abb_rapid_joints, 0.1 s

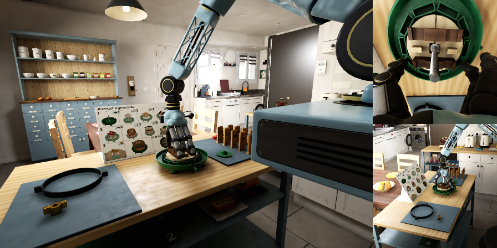R joints 14 48 22 106 -32 33 -142, 704 33 89, 0 -1 -100, -99 16 0, 132, tips 0 -80 176, 30 110 168, 0 76 178, -30 114 166. Torso joints 610. Camera 8 475 360, 79 -58 -19, -59 -81 -2
MoveAbsJ [13.7,47.8,22.0,105.8,-31.9,32.9,-141.9], vmax, fine, tool0;
g_MoveTo 132.0;
Set_thumb [0.0,-79.6,175.9];
Set_index [30.3,109.7,168.3];
Set_middle [0.0,75.7,177.9];
Set_ring [-30.3,113.7,166.3];
Set_torso [609.7];

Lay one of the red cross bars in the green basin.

MoveAbsJ [15.8,46.0,23.0,105.0,-30.1,35.4,-142.1], vmax, fine, tool0;
g_MoveTo 131.8;
Set_thumb [0.0,-78.6,175.9];
Set_index [30.3,122.7,158.3];
Set_middle [0.0,76.2,177.9];
Set_ring [-30.3,118.7,162.3];
